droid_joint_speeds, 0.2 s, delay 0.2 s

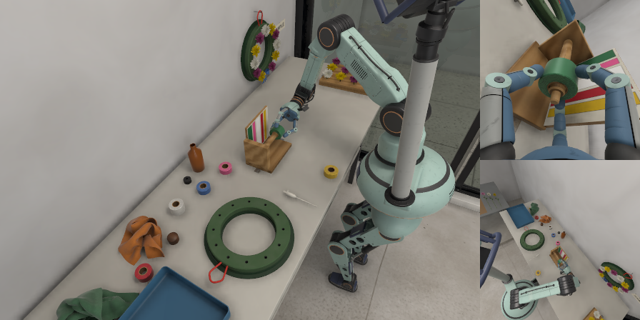R joints 23 47 107 68 86 -99, 424 58 948, 5 97 -23, 90 6 43, 52, tips 0 -34 146, 28 16 147, -31 17 147. Torso joints 285. Base. Camera -64 995 1805, 44 -57 -69, -84 -53 -9

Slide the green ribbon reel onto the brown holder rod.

[0.00, 0.00, 0.00, 0.00, 0.00, 0.00, 0.53, 0.000, -0.019, 0.000, 0.019, 0.013, 0.001, -0.015, 0.009, 0.001, 0.000, 0.000, 0.000, 0.00]
